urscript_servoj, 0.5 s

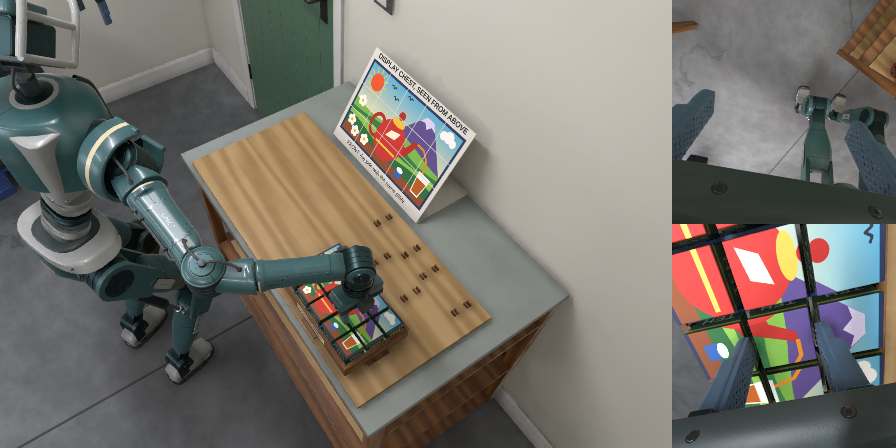R joints 116 111 -111 64 -100 89 -115, 163 -753 886, 0 1 -100, 94 -35 0, 51. L joints -19 129 24 101 126 -83 24, 414 358 1104, 0 0 -100, 0 -100 0, 110. Torso joints 376. Base. Camera -322 -1051 2011, 48 35 -81, 59 -81 0
servoj([2.0319, 1.9412, -1.9412, 1.1090, -1.7405, 1.5589, -2.0141]) # right
rq_move(137) # right
servoj([-0.3353, 2.2504, 0.4206, 1.7670, 2.1971, -1.4540, 0.4188]) # left
rq_move(0) # left
set_torso([0.376])
set_base([0.000, 0.000, 0.0000])

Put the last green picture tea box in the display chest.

servoj([2.0005, 1.9690, -1.8586, 1.2043, -1.7590, 1.6192, -1.9586]) # right
rq_move(35) # right
